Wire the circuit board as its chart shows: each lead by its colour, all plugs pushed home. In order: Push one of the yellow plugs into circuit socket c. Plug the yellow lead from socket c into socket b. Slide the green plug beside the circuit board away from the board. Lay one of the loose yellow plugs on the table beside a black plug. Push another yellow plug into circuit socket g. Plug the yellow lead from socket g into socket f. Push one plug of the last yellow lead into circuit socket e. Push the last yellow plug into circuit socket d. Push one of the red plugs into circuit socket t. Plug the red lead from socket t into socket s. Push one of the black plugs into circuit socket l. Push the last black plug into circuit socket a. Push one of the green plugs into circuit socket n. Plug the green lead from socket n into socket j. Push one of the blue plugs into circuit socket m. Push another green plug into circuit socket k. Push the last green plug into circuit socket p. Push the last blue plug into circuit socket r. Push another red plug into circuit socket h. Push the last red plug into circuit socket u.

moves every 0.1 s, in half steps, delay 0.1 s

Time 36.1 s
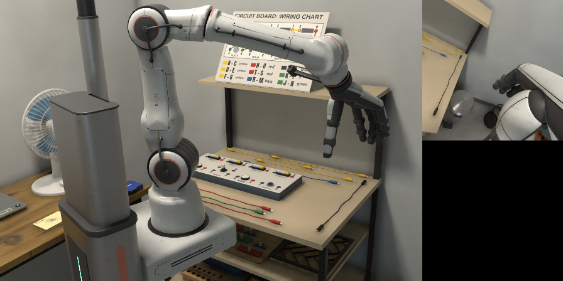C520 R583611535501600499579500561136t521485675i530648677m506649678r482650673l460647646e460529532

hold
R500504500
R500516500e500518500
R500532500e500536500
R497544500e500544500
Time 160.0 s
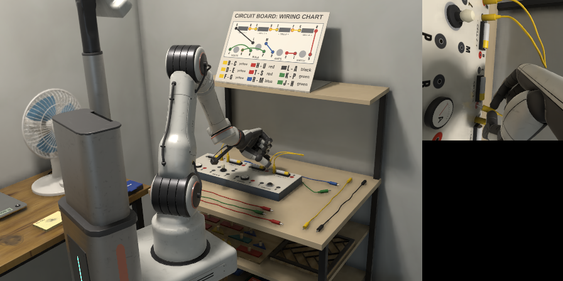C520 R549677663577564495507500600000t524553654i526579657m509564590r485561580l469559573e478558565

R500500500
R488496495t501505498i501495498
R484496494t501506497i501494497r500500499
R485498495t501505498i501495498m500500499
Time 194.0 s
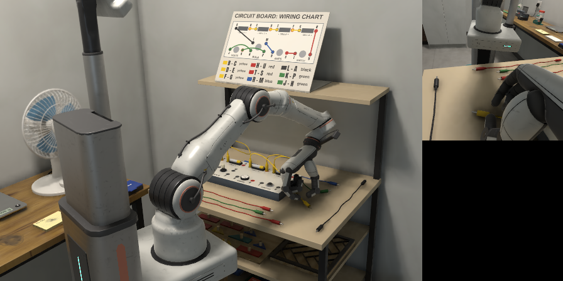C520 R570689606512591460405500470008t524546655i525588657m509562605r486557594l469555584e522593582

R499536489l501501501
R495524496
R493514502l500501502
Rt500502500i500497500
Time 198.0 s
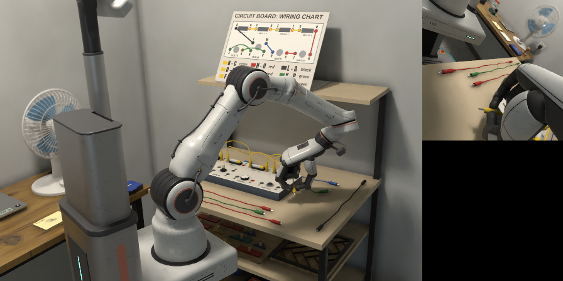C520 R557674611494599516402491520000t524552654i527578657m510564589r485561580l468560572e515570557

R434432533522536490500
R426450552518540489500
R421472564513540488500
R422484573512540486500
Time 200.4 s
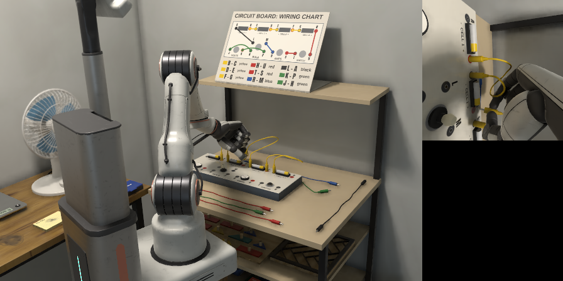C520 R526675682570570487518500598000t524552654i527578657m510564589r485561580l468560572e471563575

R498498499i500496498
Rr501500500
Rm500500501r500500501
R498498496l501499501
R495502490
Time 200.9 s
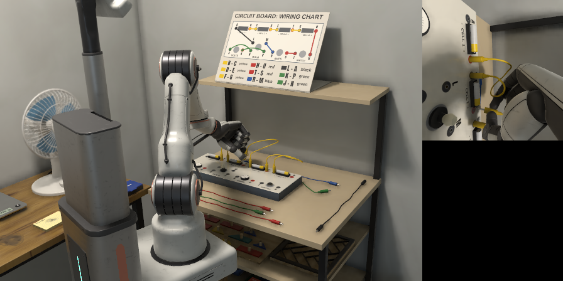C520 R526675682570570487518500598000t524552655i526578657m510564590r486561580l468560572e471563575

R492504488
R495506490
R498508496
R506508500
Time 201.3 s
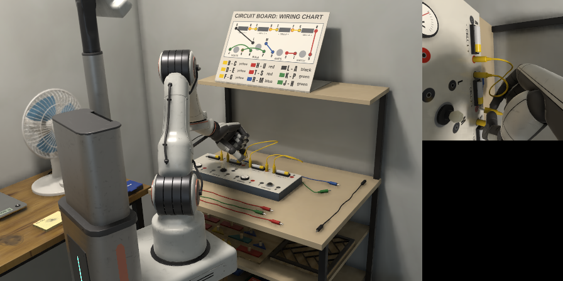C520 R525677680570570488518500598000t524552655i526578657m510564590r486561581l469559573e470563575

R510506501
R514504502
R511504502
R501500498
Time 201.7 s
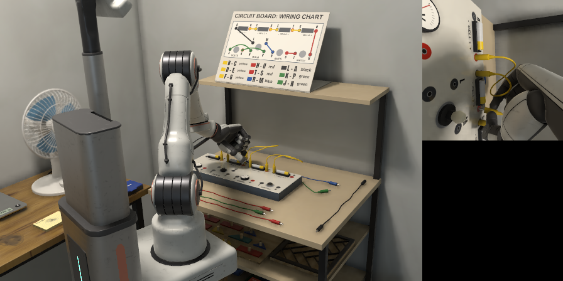C520 R527678681570570487518500598000t524552655i526578657m510564590r486561581l469559573e471564577

R490496494
R487496494
R490500497i501495498
R491502498t500506497i501494497r500500499
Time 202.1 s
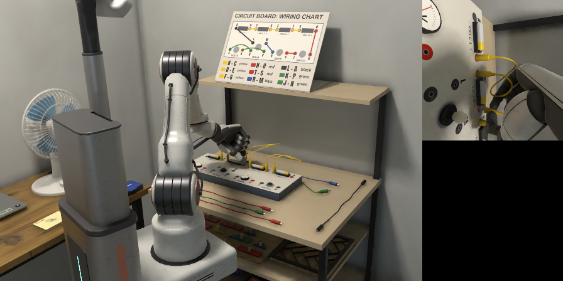C520 R526678680570570488518500598000t525552655i526578657m510564590r486561581l469559573e471563576

R491502498t500505498i501495498
R494502498
R498502496
hold
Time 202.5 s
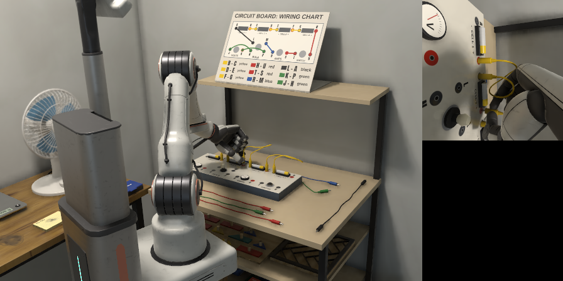C520 R524679681570570488518500598000t524552654i526578657m510564590r486561580l469559573e470563576

Rt501505498
Rt501506498i501494497m500500499l500500499
Rt501507497i501493496
R500500497t502510496i502490495l501500500
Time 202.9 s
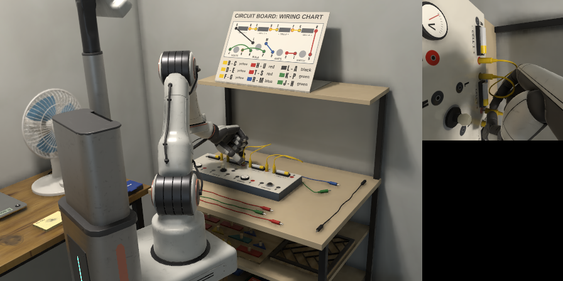C520 R524679680570570488518500598000t524552654i526578657m510564589r486561580l468559572e470563576

R500504497t502517492i503484491m500499501r500500501l501500501
R500508497t503520490i504480488
Rt503520489r500500499
Rm500501500r500500499
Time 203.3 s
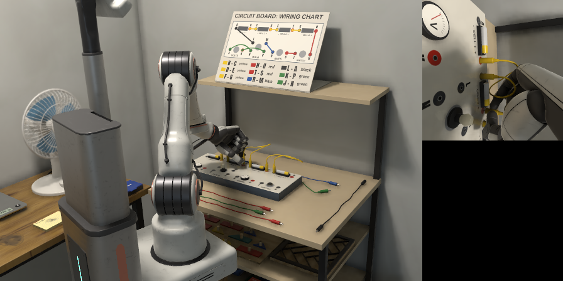C520 R524680680570570488518500598000t524553654i526578657m510563590r486561581l469559573e470564577

R500498497t503514493i503486492m499500503r500499502l501499502
R501494496503500500500t501504498i501498497m499498510r500497509l500499505
R502486494511500499500t500497500i499505499m499500511r500497511l501497510
R504478493520500496500t500496500i499506499m500500509r500498509
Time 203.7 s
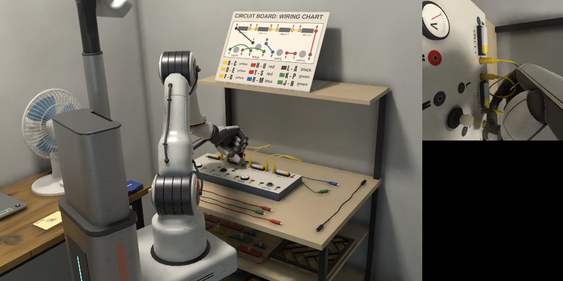C520 R524679680570571490518497598000t525553654i527580656m509562599r486558588l469557579e470563576

R505480494522500495500i498505500m500500503r500498504l501499505
R501492496518500497500m500500503r500500503l500500502
Ri500500501m500500503
hold
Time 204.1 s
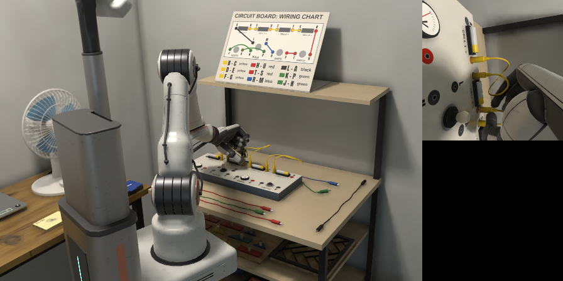C520 R525677680572570498518484597003t525549654i525585656m509562603r486557593l469556584e470562573

Ri500499500
Rt500504500i500496499
Rt500505500i501494499
hold
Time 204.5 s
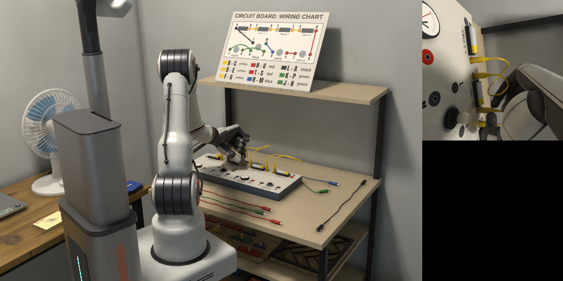C520 R525677680572570498518484597000t525552655i526582657m509562605r486557594l469556584e470562573

Rt500499500i500499500
Rt501507496i501493496m500500498r500500498l501500499
Rt502515493i503486492m500499495r500500496l501501496
Rt503520490i504481489r500500496
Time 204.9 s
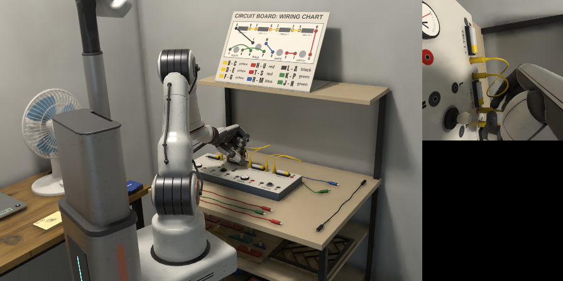C520 R525677680572570498518484597000t525553654i527580656m509562603r486557592l470556583e470562573

R500504497m500500495r500500496l501501496
R501510498t502520489i503482490m500500495r500500496l501501497
R501514498r500500496l501501497
R501516498m500500496r500501496l500501497
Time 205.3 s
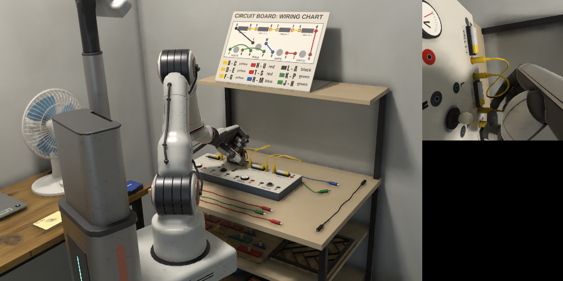C520 R525678680572570498518484597000t524553654i528579655m509562597r486557587l470558578e470562574

R501518496t503520489m500500496r500501496l500500497
R501516496m500500496r500501496l500501497
R503520497m500501496r499501496l500501497
R503520497
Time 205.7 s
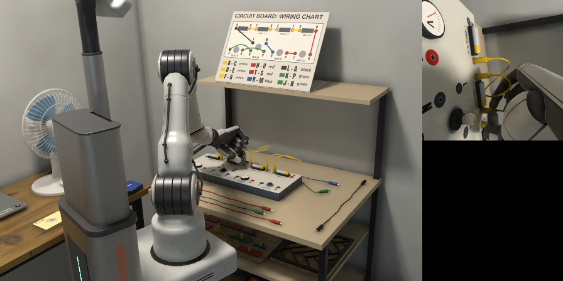C520 R525679680572570499518484597000t522554654i529579656m509562592r486558582l470559574e470563575

Rm500502498r499502498l500501498
hold
hold
R504506495t506519491r500501499
R504498495t505512494i500487493m500499504r500500502l501499502
